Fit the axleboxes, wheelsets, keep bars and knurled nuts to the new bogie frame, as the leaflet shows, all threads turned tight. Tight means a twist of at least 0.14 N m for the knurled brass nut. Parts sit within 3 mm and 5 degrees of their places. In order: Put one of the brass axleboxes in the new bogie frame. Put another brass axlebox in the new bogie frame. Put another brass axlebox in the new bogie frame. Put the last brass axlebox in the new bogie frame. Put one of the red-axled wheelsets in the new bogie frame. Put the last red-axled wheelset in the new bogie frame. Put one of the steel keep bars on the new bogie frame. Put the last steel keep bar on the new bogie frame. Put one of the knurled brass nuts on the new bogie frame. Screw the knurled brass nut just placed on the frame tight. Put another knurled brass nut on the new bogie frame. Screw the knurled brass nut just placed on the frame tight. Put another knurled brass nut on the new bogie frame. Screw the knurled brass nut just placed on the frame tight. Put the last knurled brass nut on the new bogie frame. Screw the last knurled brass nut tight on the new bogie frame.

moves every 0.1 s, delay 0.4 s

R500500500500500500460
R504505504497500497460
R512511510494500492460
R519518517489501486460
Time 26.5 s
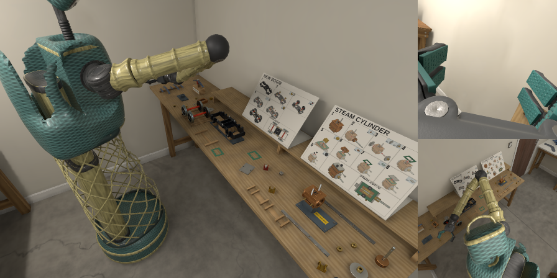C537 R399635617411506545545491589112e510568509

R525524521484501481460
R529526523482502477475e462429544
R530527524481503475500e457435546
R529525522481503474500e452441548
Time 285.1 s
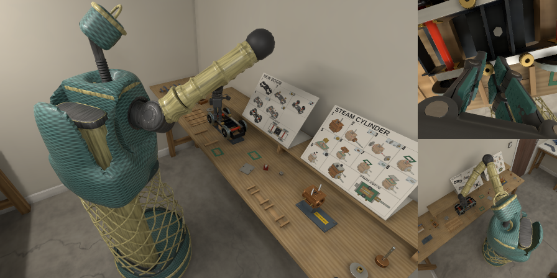C537 R511691568500600500477500403016e550556485

R499499501501554500500e478478515
R499499501501555500500e476477517
R499498501500555499500
R499498501500554499500e469475522
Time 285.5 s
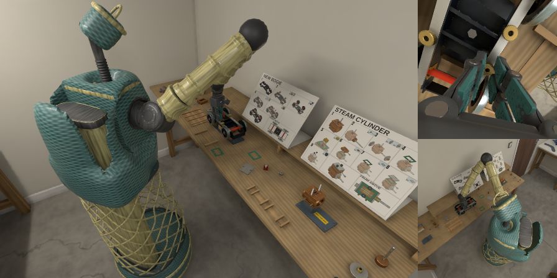C537 R511691568500600500414500450016e543548490

R499498501500554499500
R499498500501554499500e464477524
R499498501501554499500
R499498501501555500500
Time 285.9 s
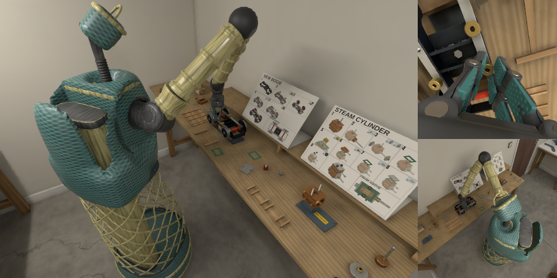C537 R511691568500600500405500531016e531538498

R499498501500554500500e463484525
R499498501500554499500e464487524
R498498501500540499500
R498498501500518499500
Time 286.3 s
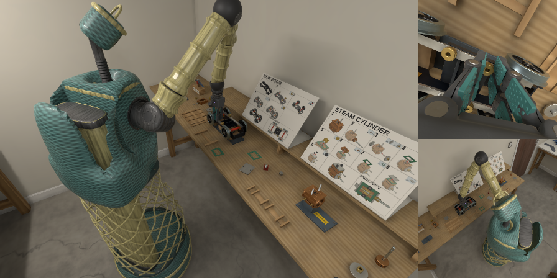C537 R511692568500600500459500591016e515529509

hold
R499498501
hold
R498498501501512501500
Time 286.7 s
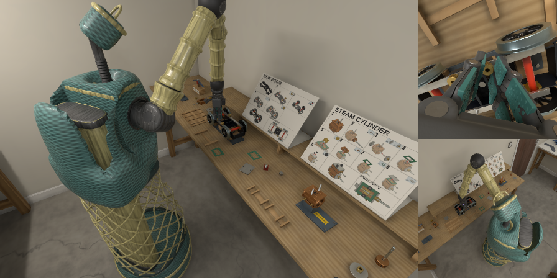C537 R511692568500600500524500597016e504525517

R498498502501531500500
R498498501501543500500
R498498501501547500500e477496515
R498499501500536500500
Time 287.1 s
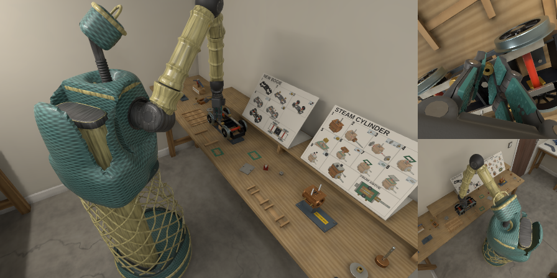C537 R511692568500600500528500596016e503525517

R498499502500516500500
hold
hold
R498499502501499500510
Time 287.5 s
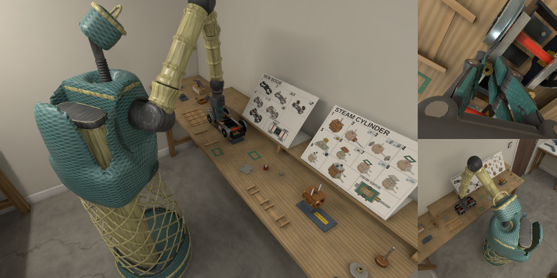C537 R511691568500600500579500561016e493523524

R498499502500499500508
hold
R500500499
hold
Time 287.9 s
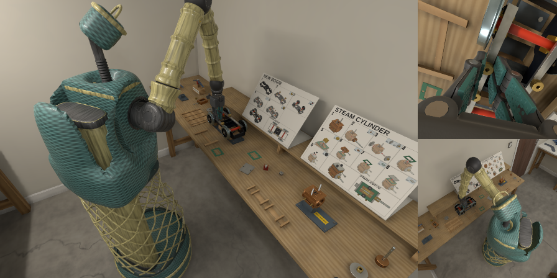C537 R511691568501600500584500555016e492523525

hold
hold
R499498500500500500503
R499489500
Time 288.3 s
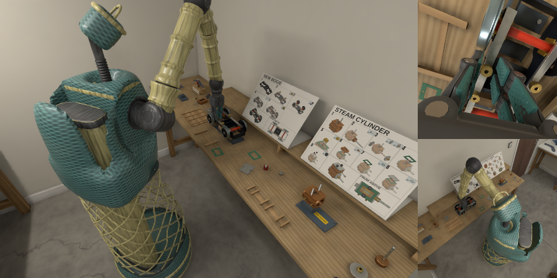C537 R510691568501600500583500555024e492523525

R499478501501499500500
R496470509502494499500e493485476
R493470520503488498500
R489481536507483495500
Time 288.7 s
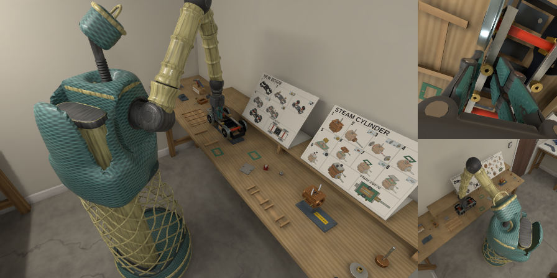C537 R510690568500600500583500555027e491522523

R485494547511480492500
R483500551513478490500
R482500552514476489500
R483499551510475490500
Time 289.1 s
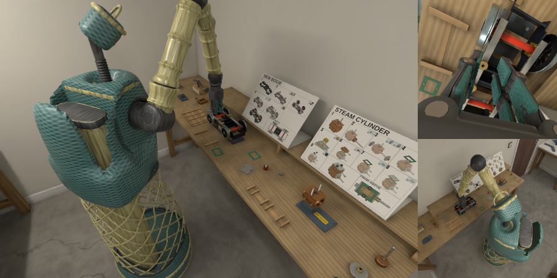C537 R508678574503600505575495565027e487516516

R483499550505474492500
R483501550502473493500
R483501551500473493500e509514518
R482501551499473493500
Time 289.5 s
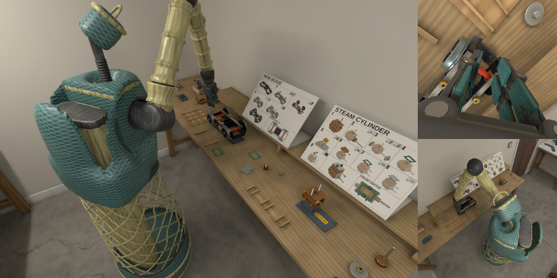C537 R501678597512596526547472584027e475518527

R482500550499473492500
R483500549499472492500
R483500550499472492500
R484501549500473491500e518524519
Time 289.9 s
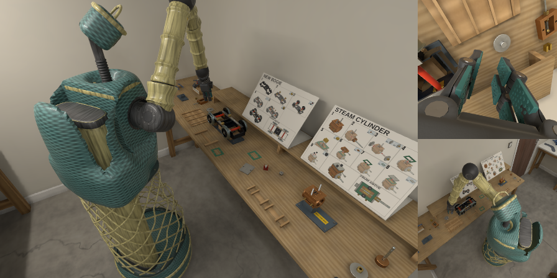C537 R493678619511594532506467594027e477524536

R484501549500473491500e518526520
R483501550499473491500
R482501550499473491500
R482503549499474492500
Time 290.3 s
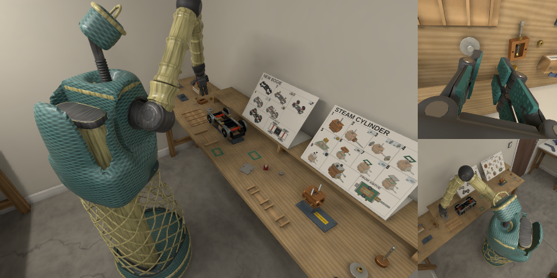C537 R485678641509594534463471588027e484533544

R483505549498474492500
R483511547492475494500
R484516545486476495500
R487525540483478497500e491562542
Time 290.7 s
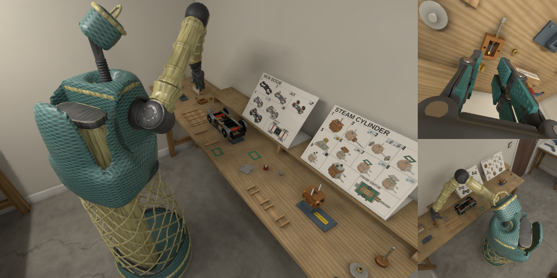C537 R477678663507593536427480565027e492547554

R487531534482480499500e471560544
R488535524484481500500e471559538
R491538514488483500500
R497534506493488500500
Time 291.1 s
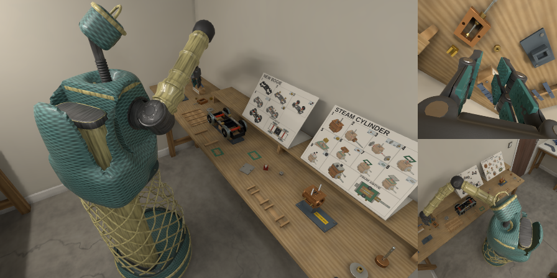C537 R471683683503597523406495535027e493572570

R498526502498493500500
R498513500
hold
R500500500
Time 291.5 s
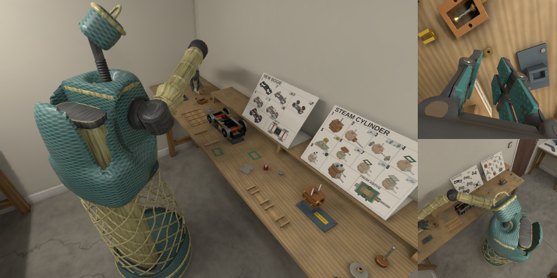C537 R467699692500600501400500509027e484596583

hold
hold
R501499499
R501502498
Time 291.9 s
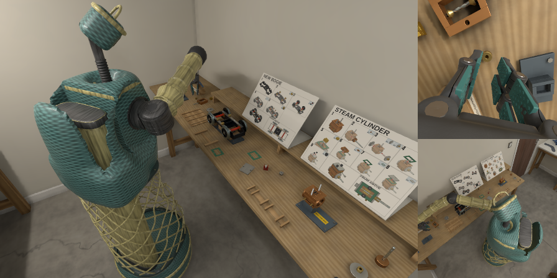C537 R466704693500600500400500505027e483598584

R501510497
R501516496
R501516496
R500513497
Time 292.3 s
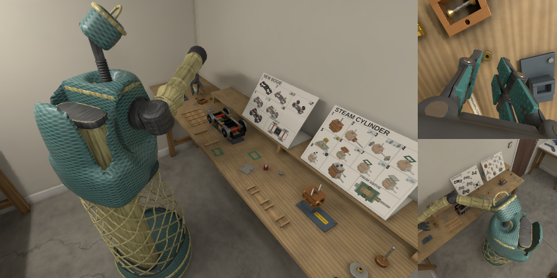C537 R467704692500600500400500505027e484598584

R500511498
R500508499
hold
hold
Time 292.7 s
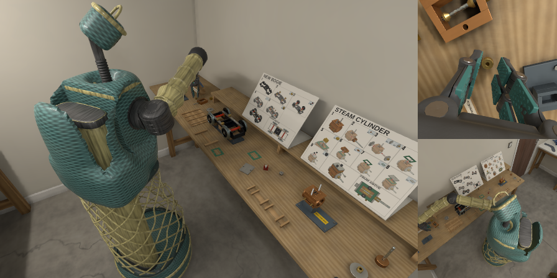C537 R467711691500600500400500505027e484600584

hold
hold
R500500501500500500473
hold
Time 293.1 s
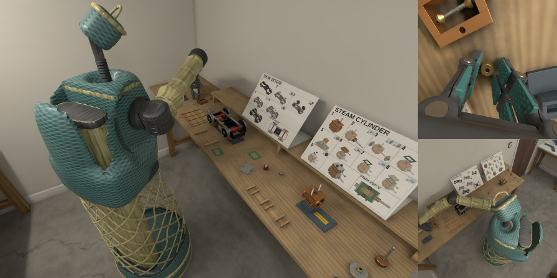C537 R467714691500600500400500505027e484601584

hold
R499500499
hold
hold
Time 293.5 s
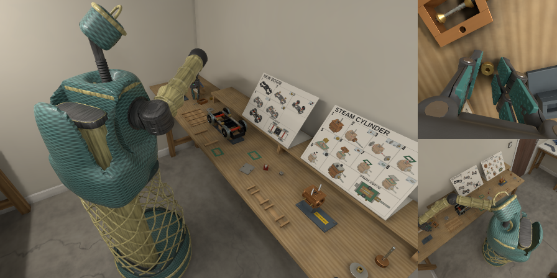C537 R467714691500600500400500505016e484602585

hold
R500489500
R500476500500499500500e504486495
R501463498503493500500e511474490
R503457495507485499500e516461483
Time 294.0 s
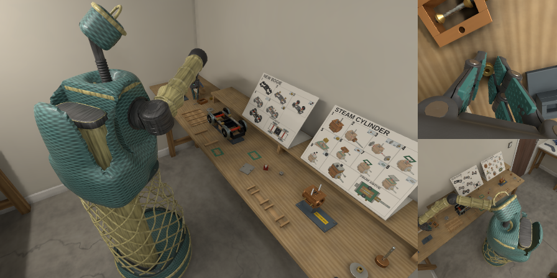C537 R467714691500600500400500505016e484602584

R506454490512480497500e522449474
R510456484516478494500e526443466
R514461476517478492500
R517467469515477491500
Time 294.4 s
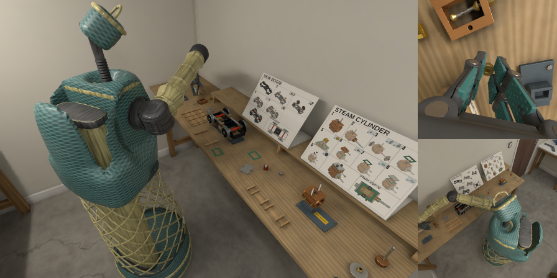C537 R468699690501600506400501493016e488590580

R520474463510475490500
R524481459504474489500
R526489456499474488500e529479464
R526494455495474488500
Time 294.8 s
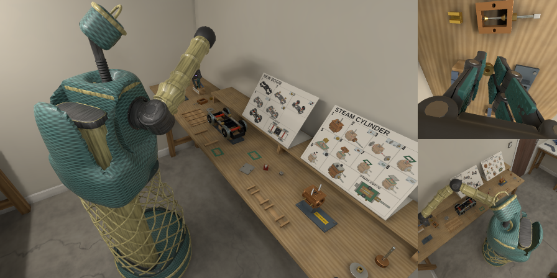C537 R473682680506594532409518462016e498564563

R526497455494473487500
R525499456494473487500
R524500457494473488500e527495467
R524500457494473488500e528497466
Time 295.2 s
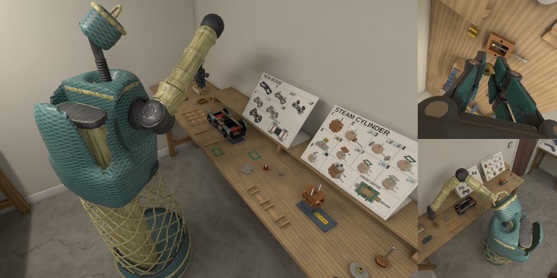C537 R484676661508592538436534431016e510552547

R525502456494473488500e526497466
R525501457494473488500e524497465
R524500457493473488500e523498464
R524500457493473488500e521499463
